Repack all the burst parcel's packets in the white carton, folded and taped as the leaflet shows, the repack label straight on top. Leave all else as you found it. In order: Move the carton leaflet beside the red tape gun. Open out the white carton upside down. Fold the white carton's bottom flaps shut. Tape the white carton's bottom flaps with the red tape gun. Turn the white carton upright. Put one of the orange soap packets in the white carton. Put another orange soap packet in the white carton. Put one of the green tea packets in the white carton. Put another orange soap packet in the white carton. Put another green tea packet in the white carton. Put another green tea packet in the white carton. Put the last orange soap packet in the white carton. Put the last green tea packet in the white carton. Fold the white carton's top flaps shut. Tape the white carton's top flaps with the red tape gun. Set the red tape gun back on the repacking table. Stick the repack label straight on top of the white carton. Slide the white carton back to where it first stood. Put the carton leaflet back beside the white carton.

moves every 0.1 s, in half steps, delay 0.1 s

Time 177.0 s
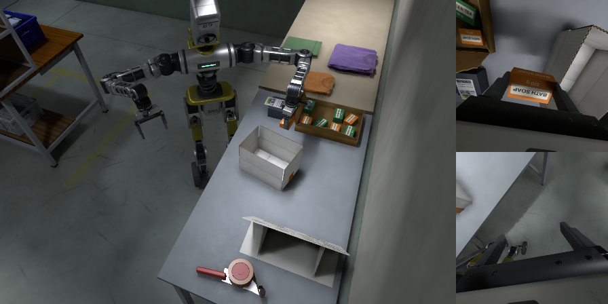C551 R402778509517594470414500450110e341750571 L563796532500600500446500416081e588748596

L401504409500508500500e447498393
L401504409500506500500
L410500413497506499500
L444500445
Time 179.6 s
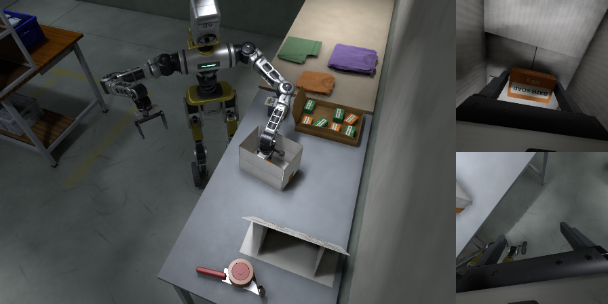C551 R402778509517594470414500449110e341750571 L538847508500600501440501420091e565770570

L500374500e527440505
L498364501e522438505
L500358500e516438501
L504364504e516438505
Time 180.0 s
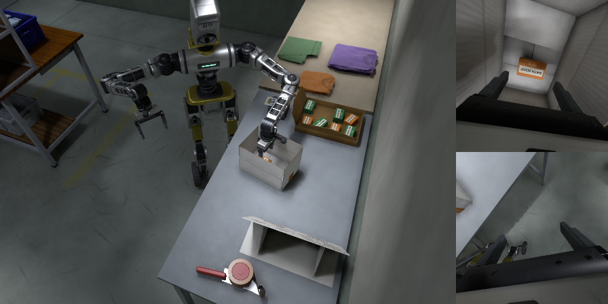C551 R402778509517594470414500449110e341750571 L537816508500600500440500420091e571756571

Re500500500 L532388520499498498500e527452522
L564418540497496495500e545464549
Re497496504 L596460559496494493500
L615492570496492493503
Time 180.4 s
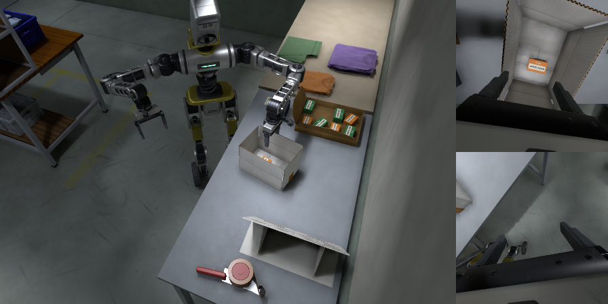C551 R402778509517594471414500449110e341750571 L547798514503600498442500419091e577748577

L621506574496492491500
L622508575495492489500
L622506575495492489500
L622506575496490491500
